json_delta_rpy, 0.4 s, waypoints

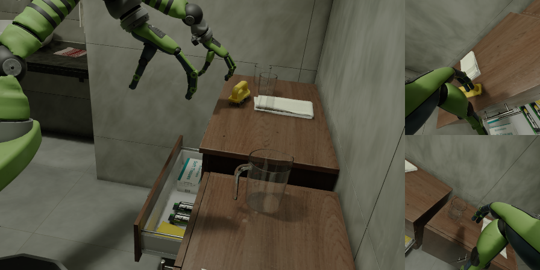R 582 97 854, 0 0 -100, 100 0 0, 118, tips 15 -28 141, 23 110 144, 6 110 144. L 629 660 713, -11 25 -96, -98 -17 7, 93, tips 16 12 144, 23 -96 143, 6 -96 144. Camera 805 -679 1169, -13 87 -47, 98 18 7

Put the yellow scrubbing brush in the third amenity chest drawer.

{"right": {"position": {"x": -0.2, "y": -0.3, "z": -0.1}}, "left": {"position": {"x": 79.7, "y": 74.6, "z": 0.0}, "rotation": {"roll": 6.0, "pitch": 4.8, "yaw": -17.6}, "grip": 0.78, "thumb": {"thumb_x": -0.1, "thumb_y": -0.3, "thumb_z": 0.0}, "index": {"index_x": -0.1, "index_y": -0.8, "index_z": 0.4}, "middle": {"middle_x": -0.1, "middle_y": -0.3, "middle_z": 0.5}}}
